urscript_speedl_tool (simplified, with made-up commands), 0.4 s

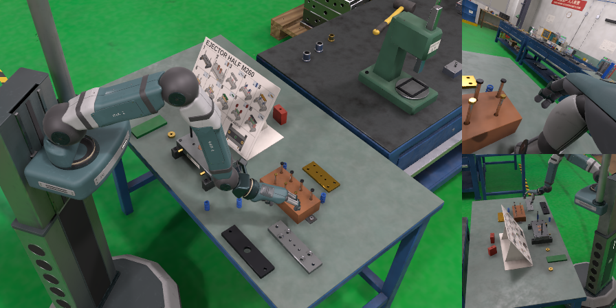R 157 1301 1020, 36 91 22, 90 -27 -33, 70, tips 15 4 124, 24 89 126, 6 89 125. Base. Camera 1411, 0 72 69, 100 1 0

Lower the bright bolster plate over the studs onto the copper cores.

speedl(in_tool([-0.051, -0.015, 0.099, -0.04, 0.03, 0.04]), a=5)
rq_move(69)
set_thumb([0.000, 0.000, 0.000])
set_index([0.000, 0.000, 0.000])
set_middle([0.000, 0.000, 0.000])
set_base([0.000, 0.000, 0.000])
